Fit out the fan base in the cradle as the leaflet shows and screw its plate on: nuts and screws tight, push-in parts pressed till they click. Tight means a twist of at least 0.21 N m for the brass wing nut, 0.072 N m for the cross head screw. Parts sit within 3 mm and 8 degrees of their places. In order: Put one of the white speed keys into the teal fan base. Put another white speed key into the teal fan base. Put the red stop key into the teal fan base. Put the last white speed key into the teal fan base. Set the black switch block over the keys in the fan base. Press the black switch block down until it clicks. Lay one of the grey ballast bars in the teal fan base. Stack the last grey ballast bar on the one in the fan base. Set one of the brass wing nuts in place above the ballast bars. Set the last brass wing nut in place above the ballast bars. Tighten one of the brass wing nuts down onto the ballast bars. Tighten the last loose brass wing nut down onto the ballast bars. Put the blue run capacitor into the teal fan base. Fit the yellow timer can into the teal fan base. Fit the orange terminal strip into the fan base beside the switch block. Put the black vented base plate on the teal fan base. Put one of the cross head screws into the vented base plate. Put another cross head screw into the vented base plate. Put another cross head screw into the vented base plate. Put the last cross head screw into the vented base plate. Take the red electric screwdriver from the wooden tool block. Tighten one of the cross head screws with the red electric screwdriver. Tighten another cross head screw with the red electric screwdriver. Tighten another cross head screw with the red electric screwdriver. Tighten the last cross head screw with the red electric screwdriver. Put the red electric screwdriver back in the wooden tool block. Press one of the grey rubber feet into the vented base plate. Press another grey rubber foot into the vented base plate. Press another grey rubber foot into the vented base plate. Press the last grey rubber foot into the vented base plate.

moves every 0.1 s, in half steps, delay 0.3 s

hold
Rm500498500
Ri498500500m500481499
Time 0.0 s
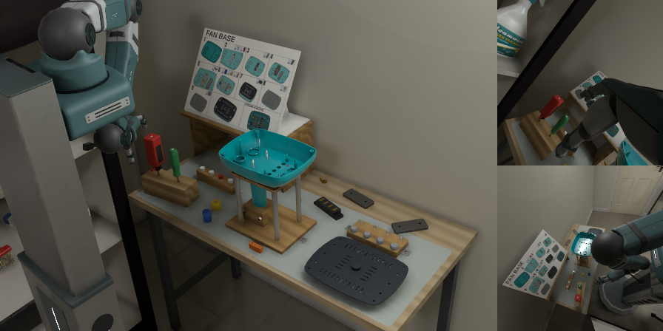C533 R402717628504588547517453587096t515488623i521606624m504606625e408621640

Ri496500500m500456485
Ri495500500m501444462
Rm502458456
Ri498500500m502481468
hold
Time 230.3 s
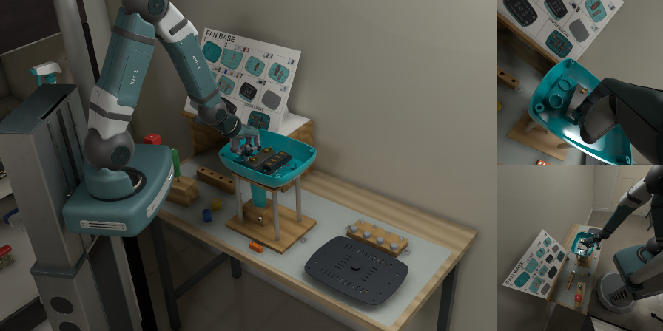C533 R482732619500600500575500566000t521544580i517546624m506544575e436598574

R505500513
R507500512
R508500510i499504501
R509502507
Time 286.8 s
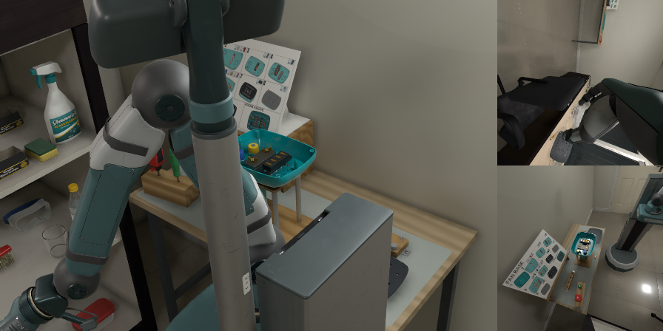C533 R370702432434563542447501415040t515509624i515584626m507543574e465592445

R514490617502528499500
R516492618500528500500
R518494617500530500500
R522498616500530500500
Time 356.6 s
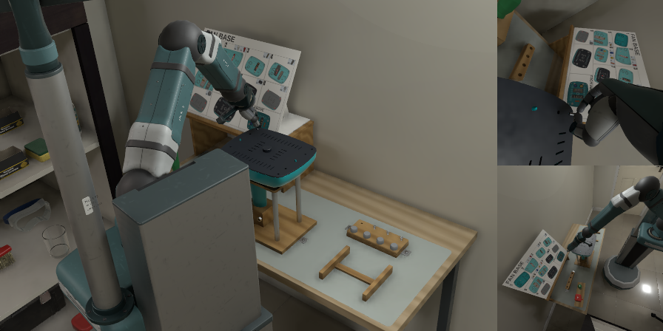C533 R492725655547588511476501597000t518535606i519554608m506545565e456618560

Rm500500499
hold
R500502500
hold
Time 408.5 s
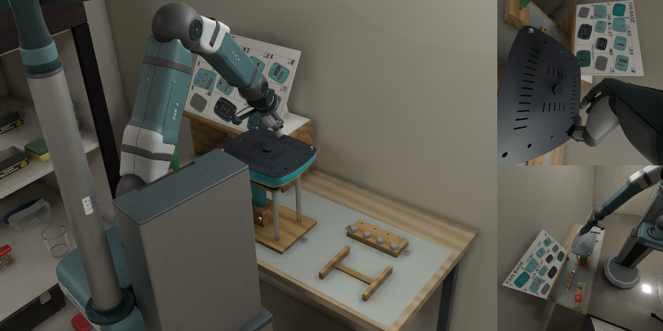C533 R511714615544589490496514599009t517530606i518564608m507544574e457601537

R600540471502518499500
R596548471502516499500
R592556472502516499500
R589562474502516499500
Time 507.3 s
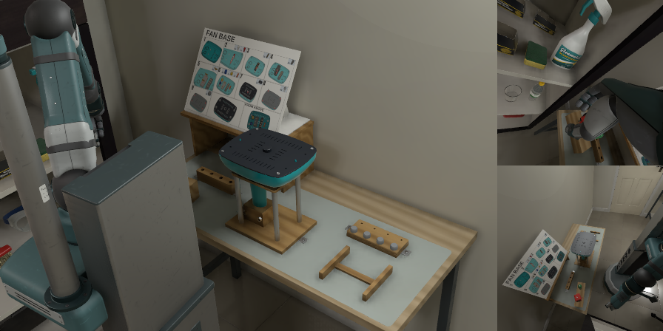C533 R374714633500600500483500599039t515520624i521574625m504574625e392597546

R506496498 B457502442
R502498499 B449503433
R502500499 B445503428
B443504425
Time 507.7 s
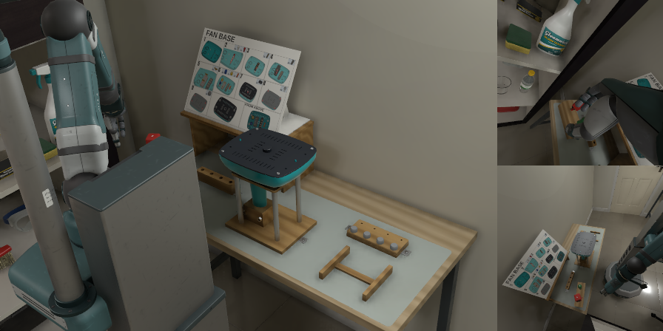C533 R394714630500600500492500600039t515520624i521574625m504574625e402597543

B443504425
B446504430
B451503438
B459502448
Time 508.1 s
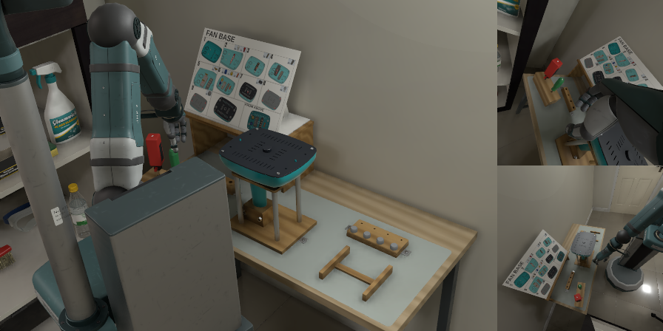C533 R440714615500600500514500599039t515520624i521574625m504574625e428597529

R498500501 B469501462
B481501475
R497500503
R497502503
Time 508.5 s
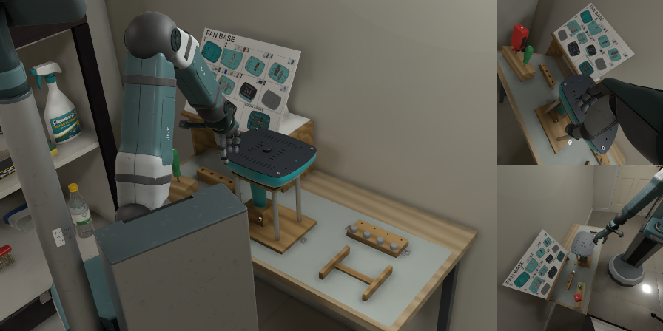C533 R474714596500600500530500595039t515520624i521574625m504574625e449597512

hold
hold
hold
hold
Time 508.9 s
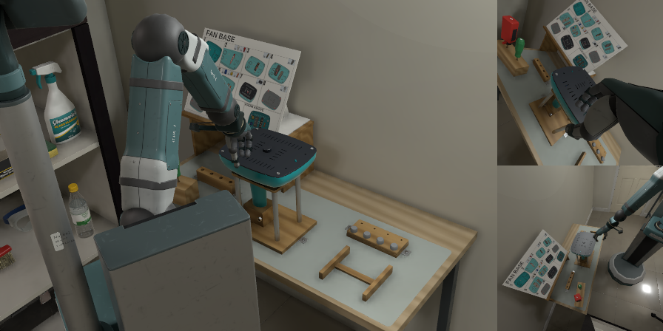C533 R479714593500600500533500594039t515520624i521574625m504574625e453597508

R504498500
R527484498500506500500
R555470498500512500500
R581476498500518500500
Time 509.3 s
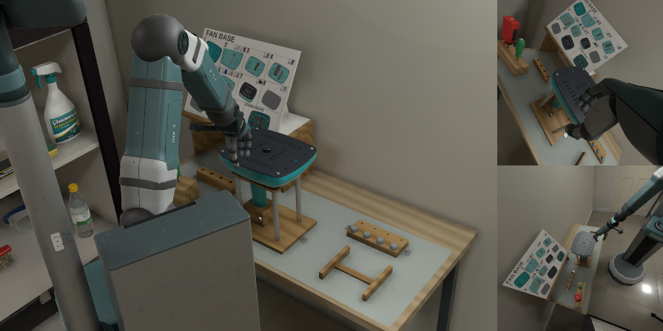C533 R479714593500600500533500594039t515520624i521574625m504574625e453597508

R598492498500520500500
R606508497500520500500
R607520494500520500500
R607530494499518498500
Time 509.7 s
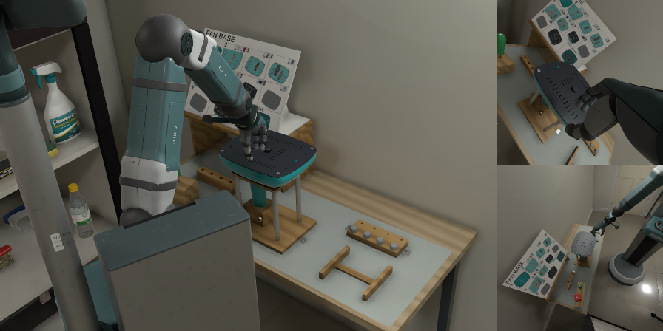C533 R491710593500600500542500591039t515520624i521574625m504574625e456596506

R604536496499518498500
R600542497502516499500
R598550498501516497500
R594558498501514497500
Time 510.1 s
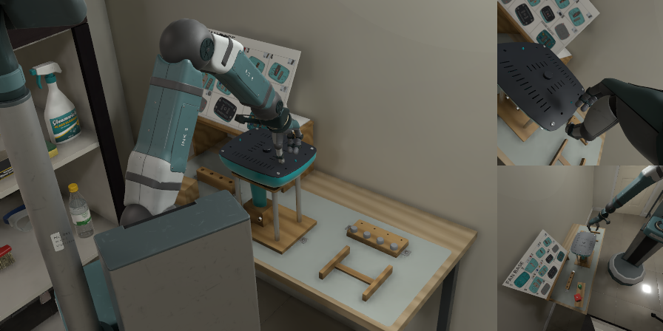C533 R513715592499600500554501584039t515520624i521574625m504574625e465601511

R588564500501512497500
R582570502501510497500
R578574502501510497500
R572580502501510497500
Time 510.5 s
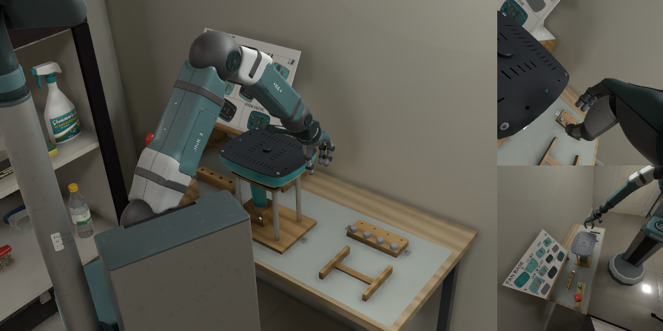C533 R533726592500600500563500577039t515520624i521574625m504574625e476610518

R565586502502508499500
R556590506501506497500
R547594511501504497500
R537598518
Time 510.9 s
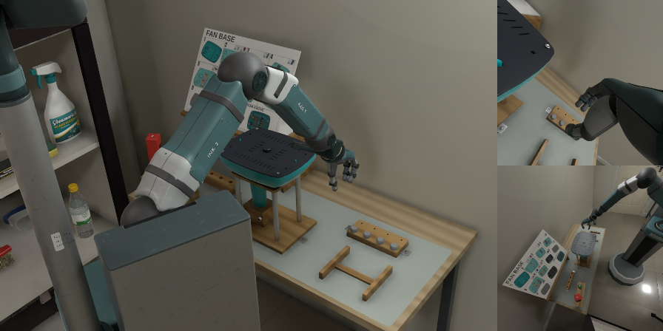C533 R549742593500600500569500573039t515520624i521574625m504574625e488624524

R525600525500500500500
R512600532500498500500
R503598535500496500500
R497586536501496497500
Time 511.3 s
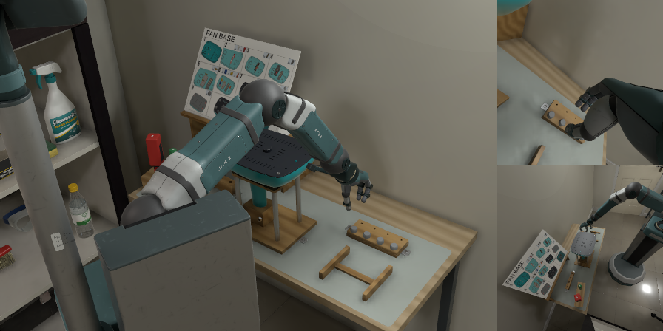C533 R558762596500600500571500571039t515520624i521574625m504574625e497642530

R491570532501496497500
R491542521502496499500
R495516509
hold
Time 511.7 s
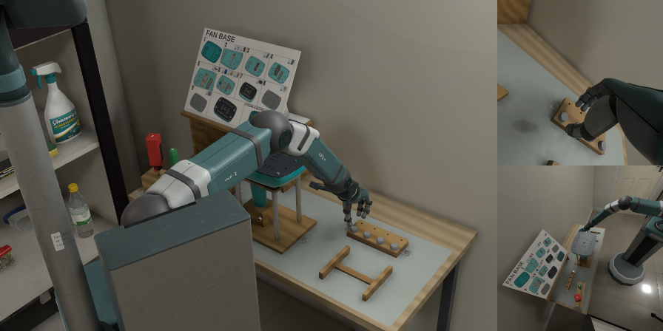C533 R559782604500600500569501573039t515520624i521574625m504574625e499667535

R497500499500500500500
hold
R500500500
hold
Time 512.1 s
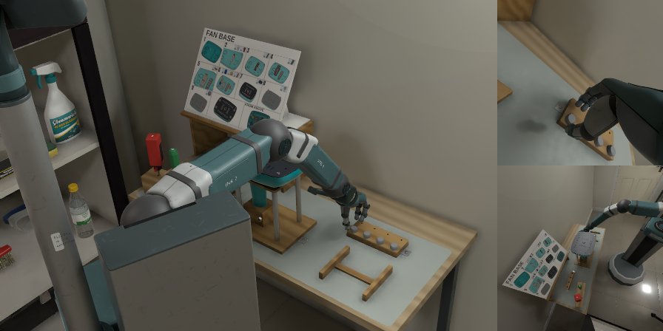C533 R558784605500600500568500573039t515520624i521574625m504574625e499669536

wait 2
R500510500t500504500i500496500m500495500
R503520501
R503522501i500496500
R502518499t500503500i500496500m500495500
R500512500t500503500i500496500
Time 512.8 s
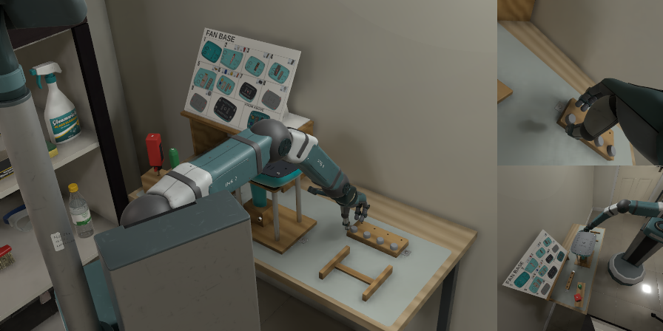C533 R558785605500600500568500573038t515520624i521573625m504574625e499670536

R500508500i500496500m500495500
Rt500503500i500496500m500495500
Rt499503500i500496500m500495500
Rt499503500i500496500m500495500
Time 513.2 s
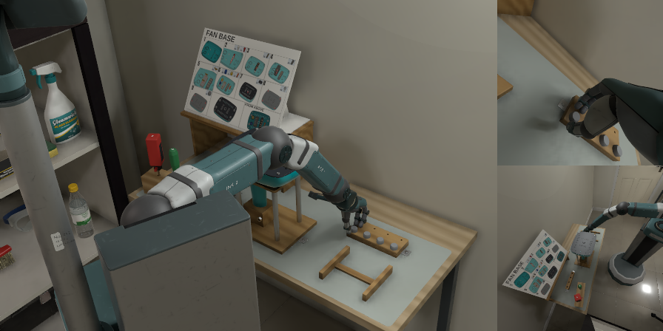C533 R558789605500600500568500573028t516525624i521568625m504567625e499674536

Rt500503500i500496500m500495500
Rt500504500i500496500m500495500
Ri500497500m500501500
Ri500498499m500499499
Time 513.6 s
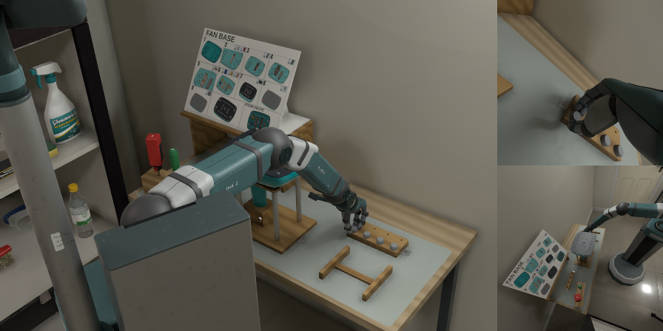C533 R558790605500600500568500573020t515528624i521563625m504562625e499674536

Rt501507498i500496498m500497498
hold
hold
Rt500507498i500495499m500496499
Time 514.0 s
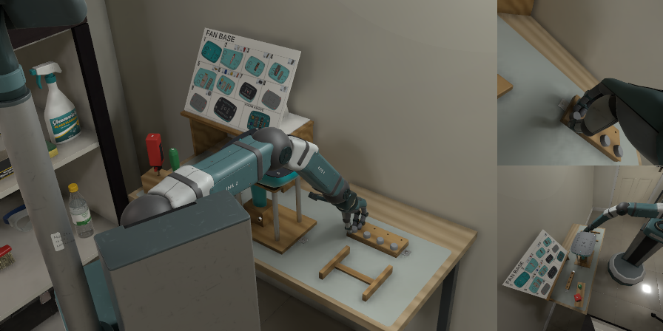C533 R558790605500600500568500573017t515529624i521561626m504561626e499674536

hold
hold
R500494500502500499500
R500486500
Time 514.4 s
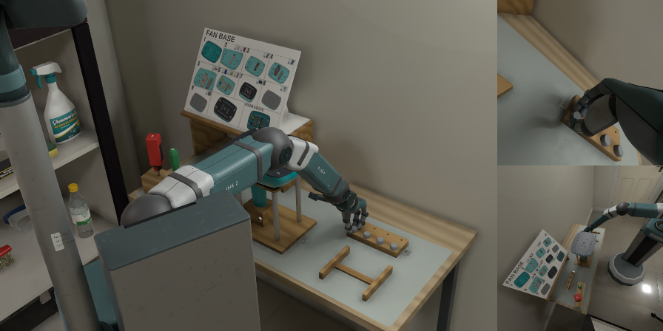C533 R558790605500600500568500573015t515530624i521561625m504560625e499674536

R500478500
R502472499
R507464497
R517452493498502501500
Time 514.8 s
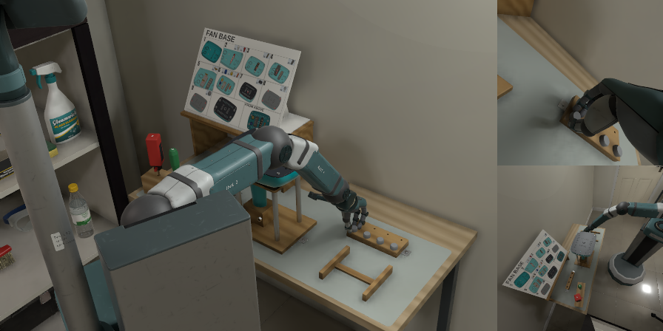C533 R558788605500600500568500573015t515530624i521560625m504560625e499673536

R524430491498504501500
R527410492500504500500
R522398496500504500500
R514396499
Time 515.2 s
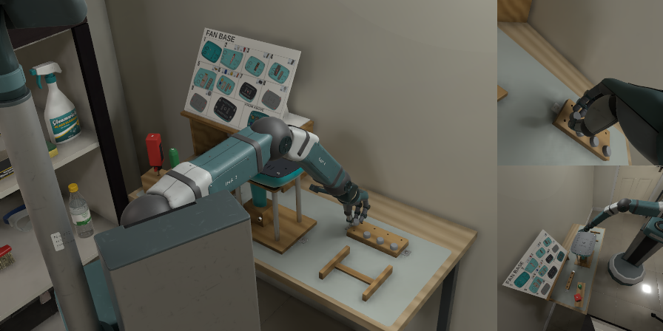C533 R560781604500600500569500573015t515530624i521560625m504559625e500666535

R503396507498500501500
R489396517498496501500t500509498i499494498m501496498
R475400529498494501500t500508498i499495498
R463408536498492501500t500509497
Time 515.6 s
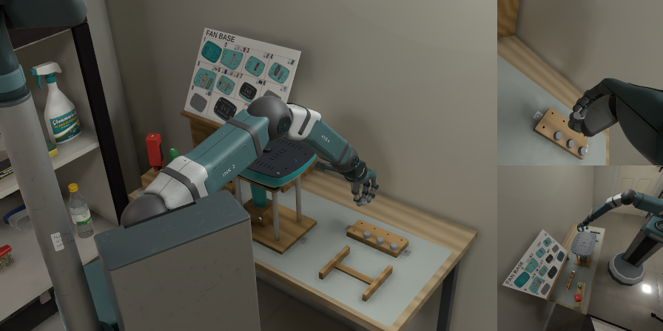C533 R565758603500600500570499571015t515530624i521560625m504559625e498648531

R451414541500490500500t500508498i500496499m500497499
R446418543500490500500
R438422546500488500500
R433430548500488500500
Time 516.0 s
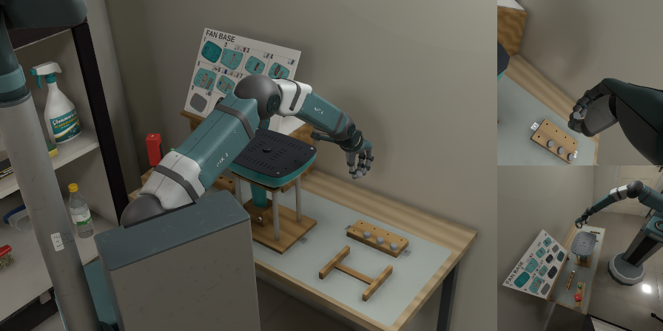C533 R560739609500600500567500574015t515530624i521560625m504559625e494638531

R427436550500486500500
R422444552500486500500
R415454552500484500500
R410462550500484500500
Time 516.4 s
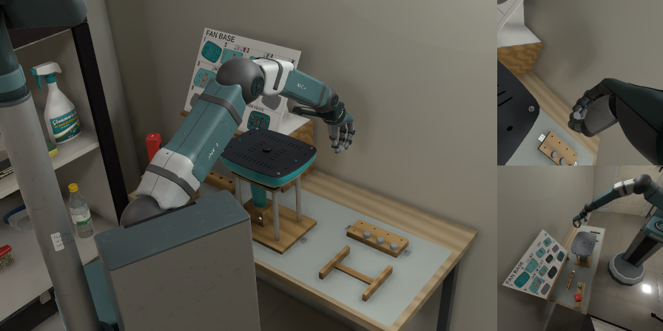C533 R548723618500600500561500579015t515530624i521560625m504559625e485629531

R406472550500484500500
R403484549500484500500
R402496545500484500500
R399504544500484500500
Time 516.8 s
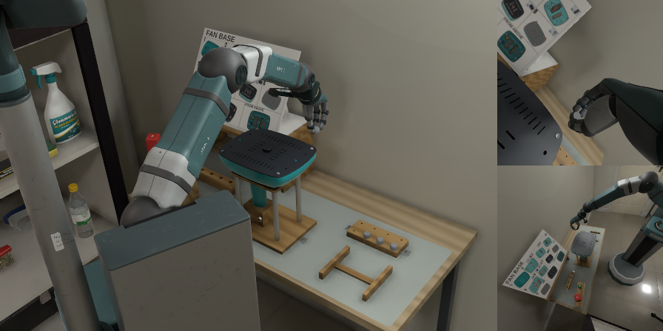C533 R530713628501600500551499586015t515530624i521560625m504559625e477624532

R398512542500484500500
R400520541500484500500
R404530540500484500500
R409536536500486500500
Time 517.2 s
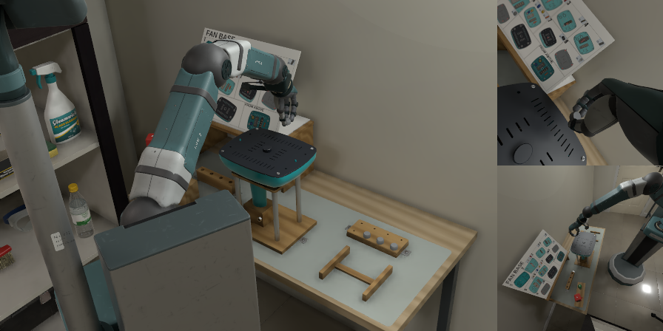C533 R510711638500600500540499592015t515530624i521560625m504559625e469623536

R430540525500490500500
R456540515500494500500
R479524506
hold
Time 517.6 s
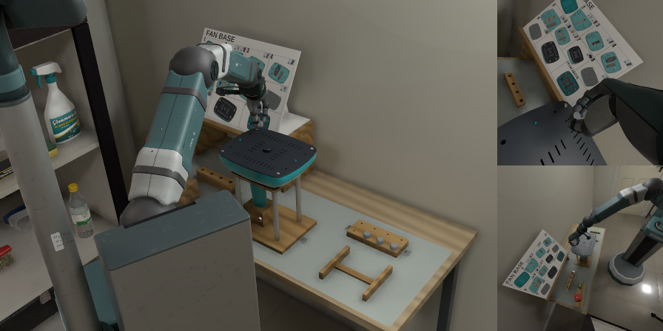C533 R490717646500600500529500596015t515530624i521560625m504559625e462626541

R498500501
R500500500500500500500
hold
hold
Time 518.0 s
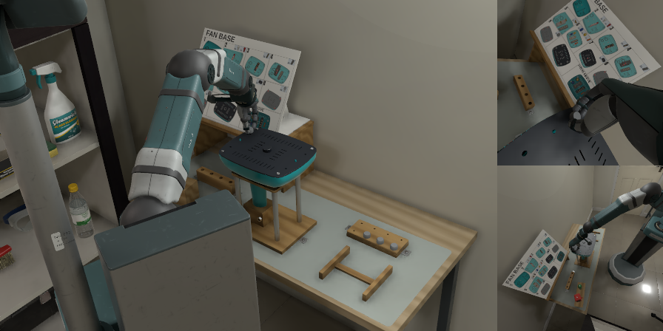C533 R484722648500600500526500597015t515530624i521560625m504559625e460629543

hold
hold
R501500502498500501500
R501502502
R501504502498500501500
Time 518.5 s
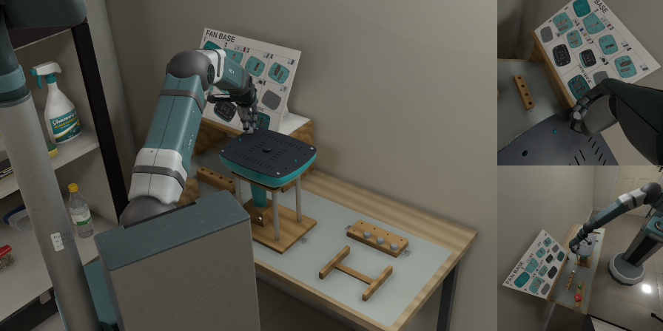C533 R484722648500600500526500597015t515530624i521560625m504559625e460629543

R500506500
R500506500
R500506500
hold
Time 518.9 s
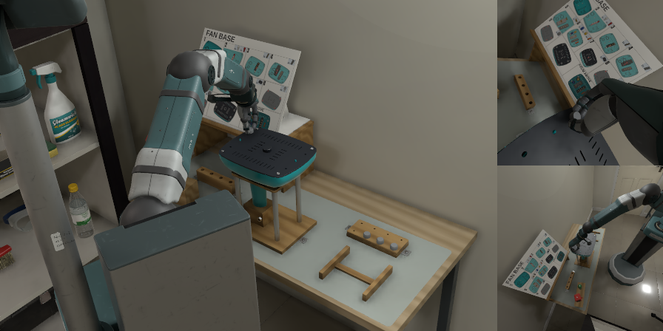C533 R484723648500600499526501596015t515530624i521560625m504559625e460630544

hold
hold
R500504500
R500510500
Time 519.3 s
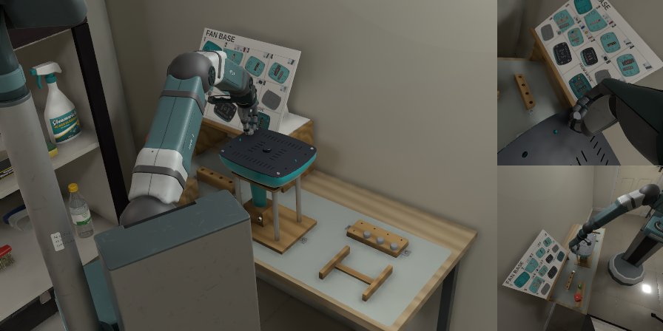C533 R485724648500600499526501596015t515530624i521560625m504559625e460630544

R500512500
R499510498t501508498m501496498
R499512498t502510497i499495498
R499514498t502511497i499494498m500495498
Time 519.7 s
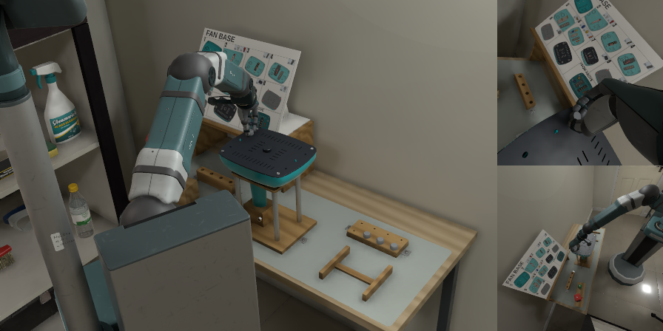C533 R485725648500600499526501596015t515530624i521560625m504559625e460631544

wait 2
R500506500t501506499i500497499m501498499
R500500500500500500500t501500500i501500500m501500500
Rt500498500i500502500m501502500
Rt500496500i500504500m500504500
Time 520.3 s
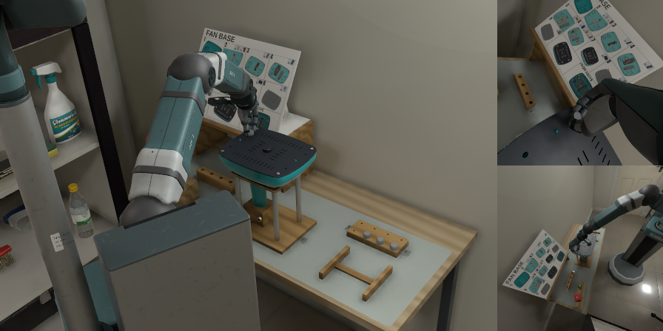C533 R485725648500600500526500596015t515530624i521560625m504559625e460631545

R500494500t500493500i499508500m500510500
R500486500t500493500i500510500m500511500
R500472500t500497500i500506500m500507500
R500466500t500501500m500502500
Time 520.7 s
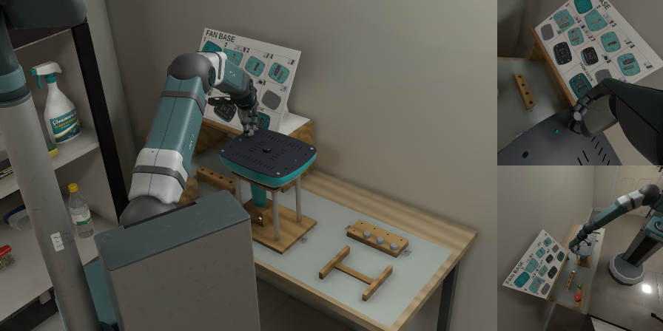C533 R484725648500600500526500596020t515527624i521562625m505562625e460631544

R500474500m500499500
hold
hold
hold
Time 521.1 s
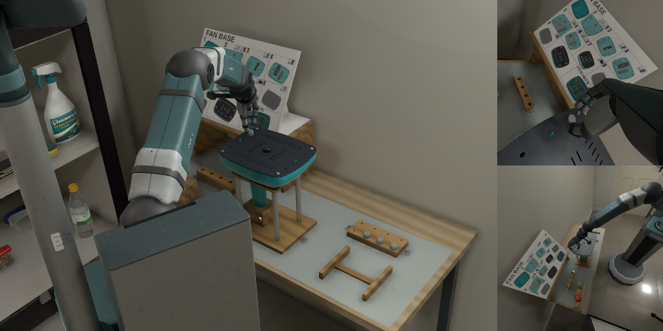C533 R484719648500600500526500596032t515523624i521570625m505571625e460628543

hold
R526484485500504500500t500495500i500504500m500504500
R556470472500508500500
R578466459500512500500
R585474449500516500500
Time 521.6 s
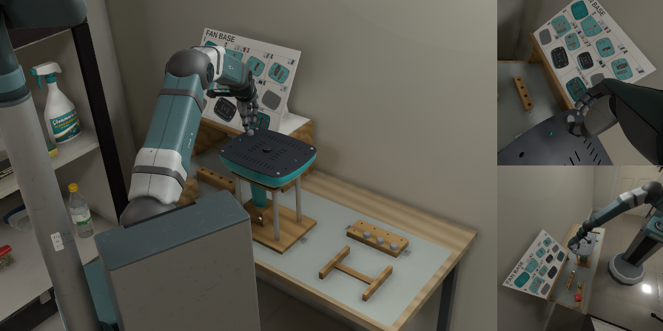C533 R485718648500600500526500596031t515524624i521570625m505570625e460628543

R590482445500518500500
R593490442500518500500
R595500441500518500500
R595506441500516500500
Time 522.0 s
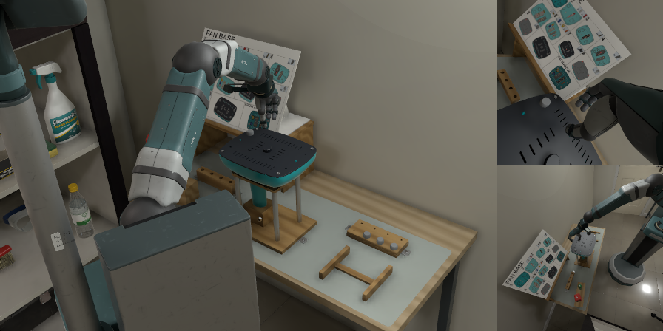C533 R501712639500600500536500593040t515519624i521574625m505574625e465622537

R593514440499516498500
R593520440500518500500
R591526441500518500500
R589536442500516500500
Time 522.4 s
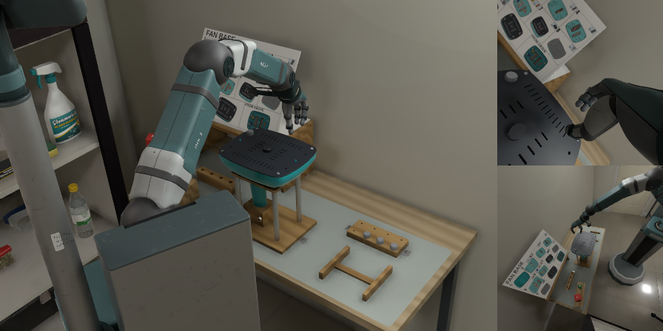C533 R521712627500600500548500588040t515519624i521574625m505574625e472619531

R586546445499516498500
R582552446500516500500
R575562451500514500500
R569572456499512498500
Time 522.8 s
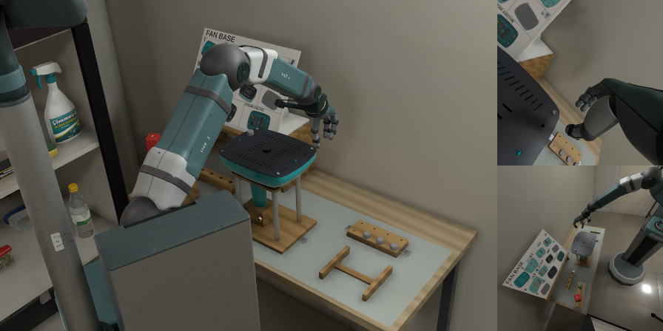C533 R539719615500600500559500581040t515519624i521574625m505574625e480621528

R560582461499510498500
R551590467500510500500
R541596473502508499500
R534600478501506497500
